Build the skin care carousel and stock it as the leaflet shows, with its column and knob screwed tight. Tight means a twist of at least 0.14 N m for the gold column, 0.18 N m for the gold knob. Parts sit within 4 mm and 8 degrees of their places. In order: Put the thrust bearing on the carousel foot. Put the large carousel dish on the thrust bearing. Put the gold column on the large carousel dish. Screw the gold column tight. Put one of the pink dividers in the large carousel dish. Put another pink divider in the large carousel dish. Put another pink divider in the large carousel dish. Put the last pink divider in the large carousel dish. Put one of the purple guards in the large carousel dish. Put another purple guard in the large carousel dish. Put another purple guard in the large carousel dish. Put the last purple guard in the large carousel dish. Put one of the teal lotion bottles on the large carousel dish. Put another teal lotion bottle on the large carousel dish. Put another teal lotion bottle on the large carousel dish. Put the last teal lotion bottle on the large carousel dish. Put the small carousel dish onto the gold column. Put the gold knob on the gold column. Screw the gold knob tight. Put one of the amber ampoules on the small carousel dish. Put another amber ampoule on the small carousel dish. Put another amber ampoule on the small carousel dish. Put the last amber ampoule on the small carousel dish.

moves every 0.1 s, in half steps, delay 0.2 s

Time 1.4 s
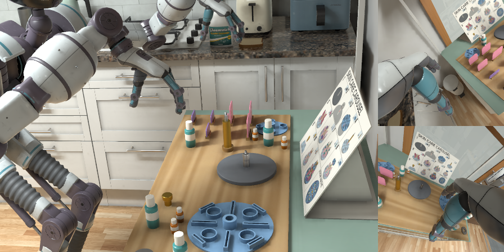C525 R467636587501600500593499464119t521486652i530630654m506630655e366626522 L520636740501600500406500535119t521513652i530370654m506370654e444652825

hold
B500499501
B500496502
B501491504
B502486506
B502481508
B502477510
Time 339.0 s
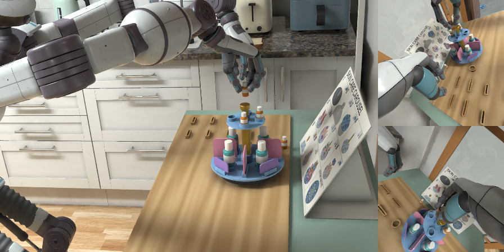C525 R530636607507600500598493518009t522543654i533571654m508573654e429581511 L533648673501600501443500582023t522464653i534420655m509420654e431602765

R500520500
hold
hold
hold
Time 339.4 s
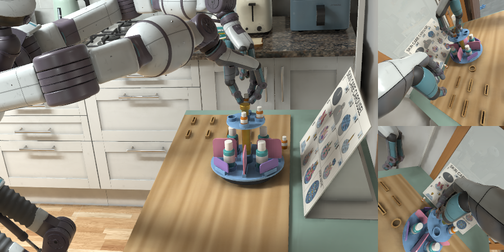C525 R531644608507600500598493518009t522543654i533571654m508573654e430585511 L533648673501600501443500582023t522464653i534420655m509420654e431602765

hold
R499504498501500504500
R500508500502500506500
R502512499502500506500t499510497
R502512499501500504500
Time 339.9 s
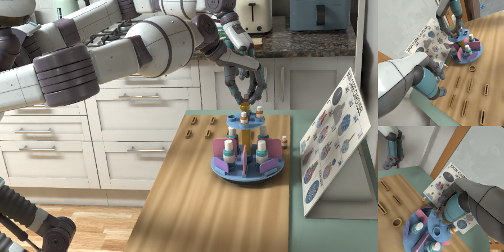C525 R531645608506600501598494518009t522543654i533571654m508573654e430586511 L533648673501600501443500582023t522464653i534420655m509420654e431602765

R502510499
R500508500
R500508500
R500508500
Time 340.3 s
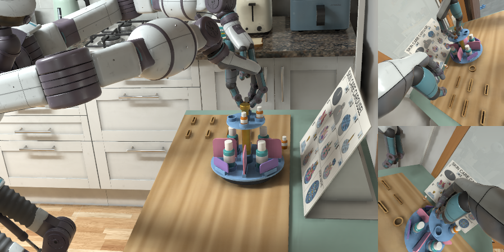C525 R531647608504600502598496518010t522542654i533571654m508573654e431587511 L533648673501600501443500582023t522464653i534420655m509420654e431602765

R500508500
R500508500
R500508500
R500508500
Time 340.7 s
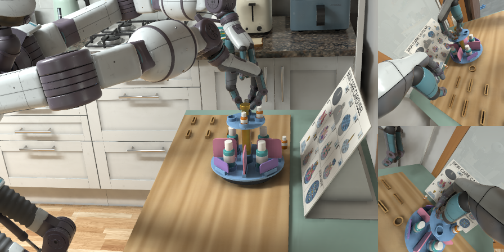C525 R531649608504600501598496518010t522542654i533571654m508573654e431588511 L533648673501600501443500582023t522464653i534420655m509420654e431602765

hold
hold
hold
R500502500t499505499i500499500m500496499 Li500499500
Rt500499500i500499500m500499500
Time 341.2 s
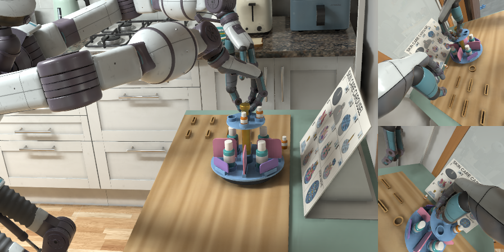C525 R531650608504600501598496518010t522542654i533571654m508573654e431589511 L533648673501600501443500582023t522464653i534420655m509420654e431602765

Ri500501500m500501500
hold
Rt500500499i500502500m500501500
Rt500499500i500502500m500502500
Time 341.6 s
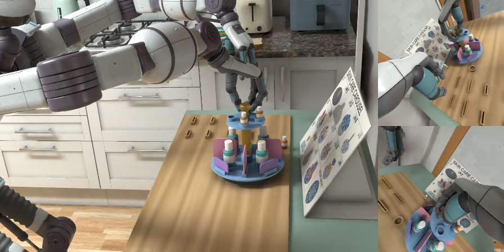C525 R531650608504600501598496518012t522541654i534572654m508574654e431589511 L533648673501600501443500582024t522464653i534419655m509420654e431602765

Rt500495500i500506500m500506500
Rt500494500i500506500m500507500
Rt500496500m501504500
Rt499499500m501500500
R500486500i500501500 L503490495500502500500
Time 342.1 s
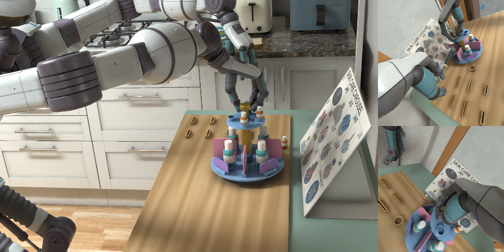C525 R531650608504600501598496518019t522538654i534576654m508578654e431589511 L533648673501600501443500582024t522464653i534419655m509420654e431602765

R500462500m500499500e495478504 L507472489500506500500
R497444492e490468501 L515468476500514500500
R494440481 L525480460500524500500
R490446457499500503500 L534504444498532501500
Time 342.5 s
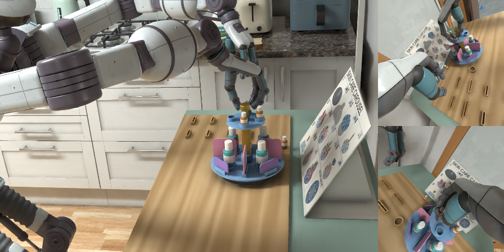C525 R531647608504600502598496518024t521535654i534579654m509580654e431587511 L533646672501600500444500583024t522464653i534419655m509420654e432601764

R483452432 L542522435498536501500e561514431
R478464410 L544536435498538501500e561518425
R473472399 L543540433497540499500e565522417
R469482394501500502500 L541548434497540499500
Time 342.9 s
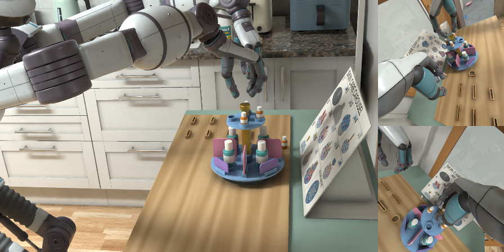C525 R529637602503600501598497518024t521536654i534579654m509580654e426582506 L539644664501600499460501592024t522464653i534419655m509420654e442602752

R468488393e440508434 L542554435497538499500
R469498394499502503500e439512436 L544562435500538500500
R471502394499502503500e438514441 L544564435500540500500
R471508394e439522443 L542568435500538500500
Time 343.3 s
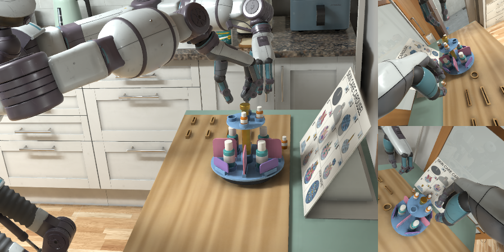C525 R522631578503600501598497518024t521536654i534579654m509580654e413584491 L549655648500600497491503600024t522464653i534419655m509420654e456609734

R470512392e437524445 L539572440499536498500
R469516394499500504500e437522449 L535568446499530498500
R468524397499502504500e438526453 L528564457500524500500
R471528402e441532456 L520554470502518499500
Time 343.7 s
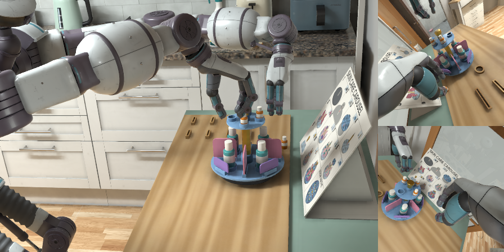C525 R517632558502600500599498517024t521536654i534579654m509580654e400588478 L557666637499600497516504599024t522464653i534419655m509420654e467617707

R474534410e445532462 L511544484501510497500
R477538425e454524471 L504528494501504497500
R482544445 L503512503
R488542464 L503500501502500499500
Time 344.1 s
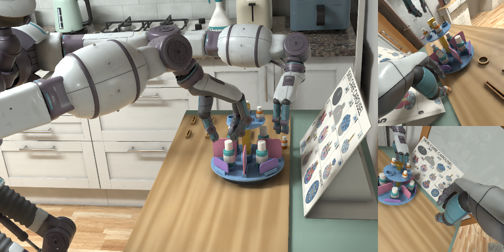C525 R511638535501600500599499516024t521536654i534579654m509580654e387594469 L562680628498600495533505594024t522464653i534419655m509420654e470624684

R492540477
R499528490
hold
R501502502 L499500503
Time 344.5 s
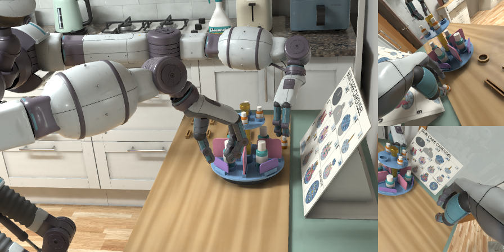C525 R508646526500600500599500516024t521536654i534579654m509580654e382598465 L562681628499600496534504594024t522464653i534419655m509420654e470625682

L499500503
hold
hold
hold
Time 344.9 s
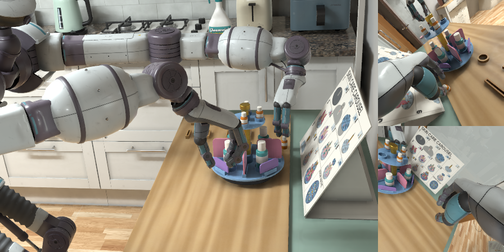C525 R508649525500600500599500516024t521536654i534579654m509580654e382599465 L562681628499600496533504594024t522464653i534419655m509420654e470625683

L501500497
hold
hold
hold
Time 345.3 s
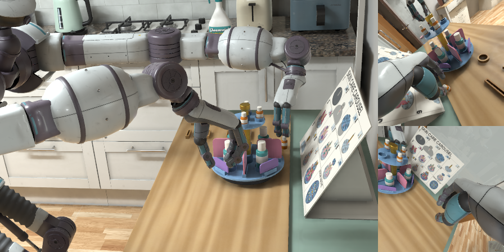C525 R508649525500600500599500516024t521536654i534579654m509580654e382599465 L562681628499600496533504594024t522464653i534419655m509420654e470625682

L499516503
L499530503
R500500500 L498538501
L500536500
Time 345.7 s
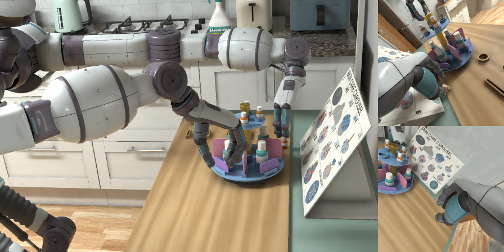C525 R508648525500600500599500516024t521536654i534579654m509580654e382599465 L562683628499600496533504594024t522464653i534419655m509420654e470625682

L500530500
L500522500
hold
L500504500
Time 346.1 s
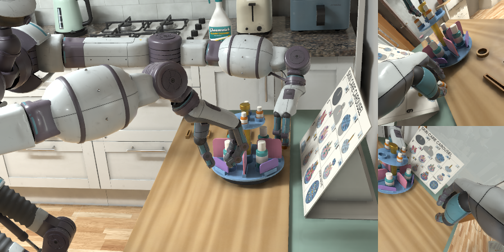C525 R508649525500600500599500516024t521536654i534579654m509580654e382599465 L562690628499600496533504594024t522464653i534419655m509420654e470629681

L500500500
hold
Lt500498500i500502500m501501500
Lt500495500i500505500m501505500
Lt500495500i500505500
Lt500495500i500505500m500505500
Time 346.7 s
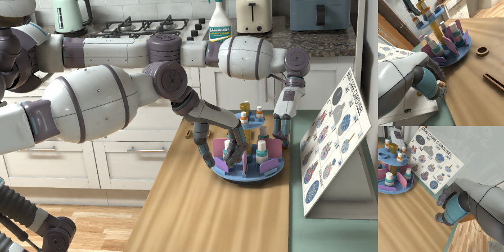C525 R508648525500600500599500516024t521536654i534579654m509580654e382599465 L562691628499600496533504594022t522463653i534420655m509420654e470630681

Lt500495500i500505500m500505500
Lt499500500i500505500m499500500
Li500506500
Lt500497499i500501499m500502499
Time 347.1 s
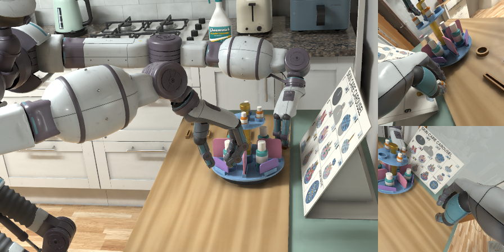C525 R508648525500600500599500516024t521536654i534579654m509580654e382599465 L562691628499600496533504594013t522459654i534426655m509425655e470630681

Lt501492498i499501499m500504499
Lt501490498i499501499m500505499
L500498500t501491498i499503499
L500486500
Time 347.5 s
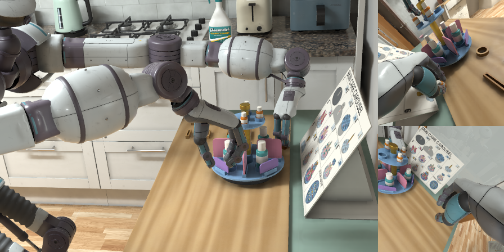C525 R508649525500600500599500516024t521536654i534579654m509580654e382599465 L562691628499600496533504594011t521458653i534428654m509425655e470630681

L500476500m500505498
L500472500
L500478500
L500486500
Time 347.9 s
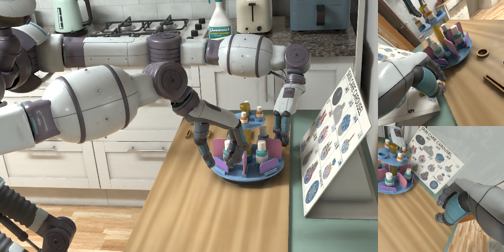C525 R508649525500600500599500516024t521536654i534579654m509580654e382599465 L562688628499600496533504594010t521458653i534428655m509426655e470629682

Lt501492498
hold
hold
L499476498t501491498i499504499m499506498
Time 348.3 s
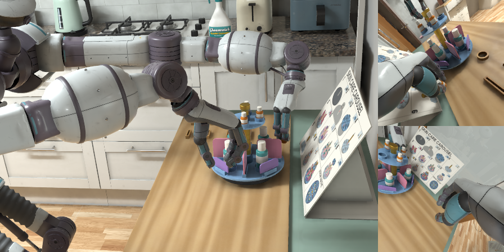C525 R508649525500600500599500516024t521536654i534579654m509580654e382599465 L562686628499600496533504594010t522458653i534428655m509426655e470627683

L497448497
L489418493t501490497e500454532
L482406489e496446544
L474396485498498501500m500506497e492446553
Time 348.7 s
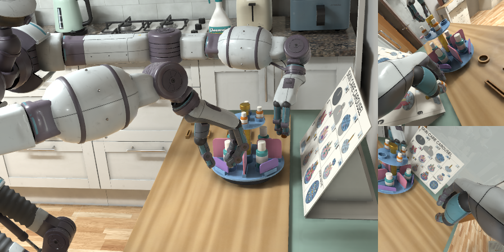C525 R508649525500600500599500516024t521536654i534579654m509580654e382599465 L562679627499600496533504594010t522458654i533428655m509426655e470625684

L463400479498496501500i500505498e492452558
L457400472498494501500e488452559
L447408469498494501500e487454557
L442414465498494501500e483460556
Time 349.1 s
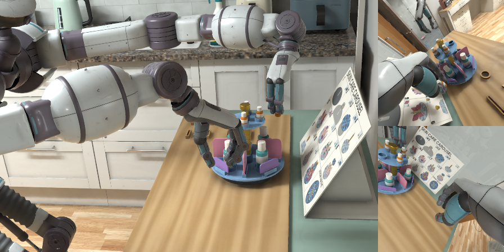C525 R508648525500600500599500516024t521536654i534579654m509580654e382599465 L555658623500600496531504595010t522458653i534429654m509426655e469614695

L436420460498494501500e483460550
L428430456498492501500e484464547
L423440454498492501500e483466544
L418460451498492501500e481474544
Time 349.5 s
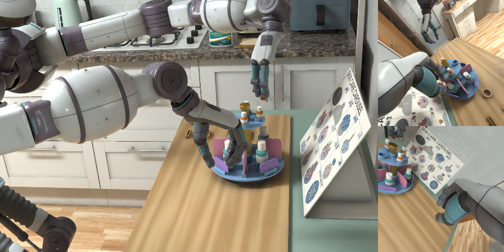C525 R508648525500600500599500516024t521536654i534579654m509580654e382599465 L543641616500600496527504596009t522458653i534429654m509426654e466605706

L418476450496492501500
L428500456496492501500
L446524465498494501500
L465544478498496501500
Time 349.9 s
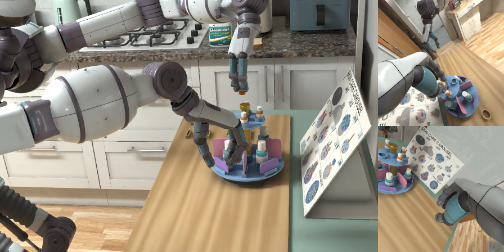C525 R508648525500600500599500516024t521536654i534579654m509580654e382599465 L528633607501600496521504598009t522458653i534429654m509426654e462598714

L478552484498498501500e497520516
L489548493498498501500e499516511
L495536497
L498520501
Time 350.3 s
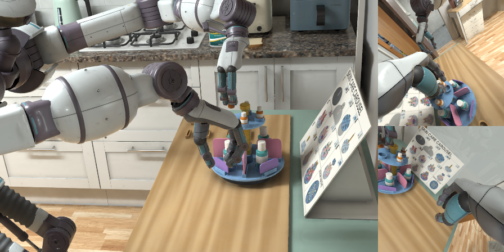C525 R508649525500600500599500516024t521536654i534579654m509580654e382599465 L519642601502600495518505598009t522458653i534429654m509426654e462601718

hold
L500500500
hold
hold
hold
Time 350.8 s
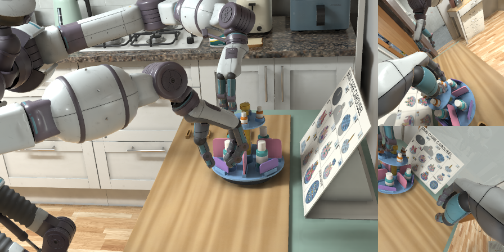C525 R508649525500600500599500516024t521536654i534579654m509580654e382599465 L519646601502600494518505598009t522458653i534429654m509426654e462603719

hold
L501500502
Li499503499
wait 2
L501502497
L503504495502500499500
L503506495
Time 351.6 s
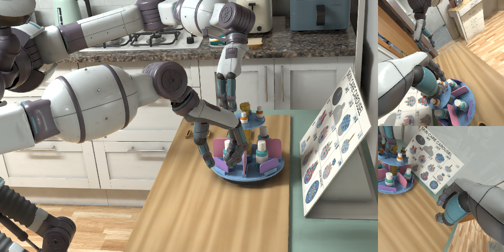C525 R508648525500600500599500516024t521536654i534579654m509580654e382599465 L519646601502600494518505598009t522458653i534429654m509426654e462603719

L503506497501500497500
L502508499
L500508500
L500508500
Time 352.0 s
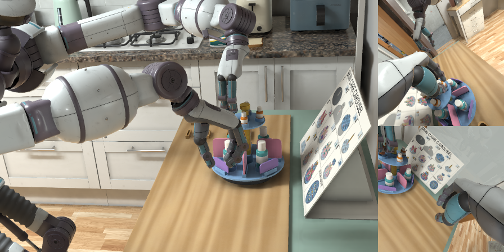C525 R508649525500600500599500516024t521536654i534579654m509580654e382599465 L520647600502600495518504598009t522458653i534429654m509426654e462603718

L500508500
L500508500
L500508500
L500508500
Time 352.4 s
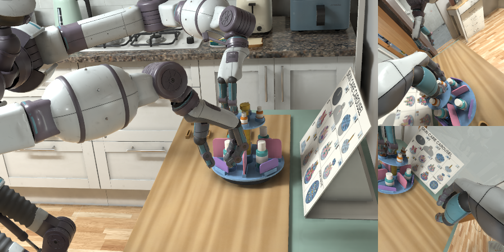C525 R508648525500600500599500516024t521536654i534579654m509580654e382599465 L520648600503600495518504598009t522458653i534429654m509426654e462604719

L500510500
L500508500
hold
hold
